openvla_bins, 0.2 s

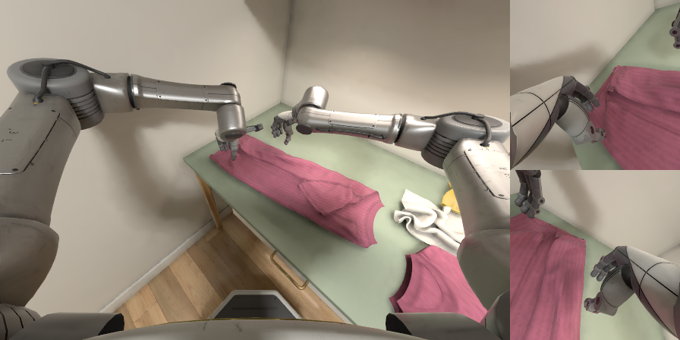R 112 -137 763, 0 66 75, -55 -63 55, 46, tips 14 20 134, 24 82 135, 6 82 135, -11 82 131. L -95 -72 708, 0 66 75, 43 68 -59, 45, tips 14 -20 134, 25 -82 135, 7 -81 136, -11 -82 131. Base. Head 0 49. Camera 1332, 0 -66 -76

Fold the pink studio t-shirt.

102 117 139 128 124 123 112 128 128 128 128 128 128 128 128 128 128 128 128 117 126 134 128 124 123 112 128 128 128 128 128 128 128 128 128 128 128 128 128 128 128 128 128
